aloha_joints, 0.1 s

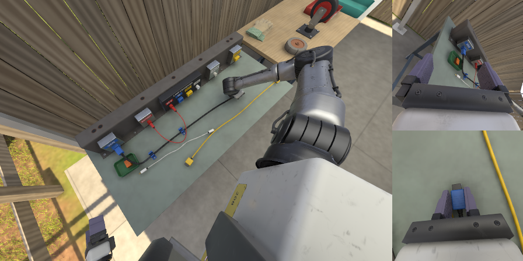R joints -13 79 -28 101 40 -86 -34, 245 -640 27, -28 -59 -75, -90 43 0, 26. L joints -17 6 18 131 -123 53 4, 412 276 160, 88 -41 -24, -14 -70 70, 94. Torso joints 454. Base. Head -57 69. Camera 190 -47 718, 20 -30 -93, -84 -54 0
[-0.297, 0.098, 0.320, 2.282, -2.144, 0.918, 0.076, 1.00, -0.228, 1.381, -0.490, 1.770, 0.703, -1.497, -0.587, 0.28, 0.454, 0.000, 0.000, 0.000, -0.999, 1.200]

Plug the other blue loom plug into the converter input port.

[-0.297, 0.098, 0.320, 2.282, -2.144, 0.917, 0.076, 1.00, -0.233, 1.394, -0.488, 1.779, 0.712, -1.497, -0.583, 0.00, 0.454, 0.000, 0.000, 0.000, -0.996, 1.200]
